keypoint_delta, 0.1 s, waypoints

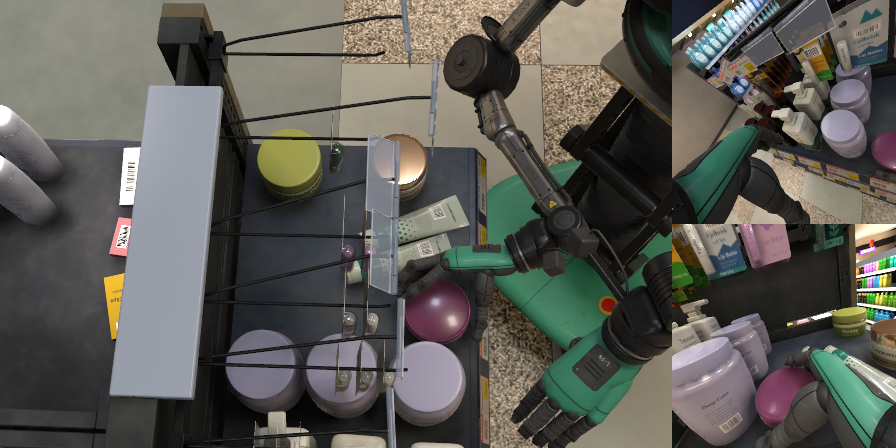R 81 1260 300, -45 56 -69, -89 -18 43, 96, tips 17 -14 122, 23 107 124, 4 116 120, -13 111 119, -27 103 103. L 199 1041 161, 0 100 0, 74 0 68, 96, tips 15 12 123, 21 -106 124, 4 -106 125, -13 -107 122, -28 -104 102. Camera 1309, -5 94 33, 100 6 0

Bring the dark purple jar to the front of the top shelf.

R507491503495500503503503501t498491495i497517490m500504496r501507495l499509493 L499500500
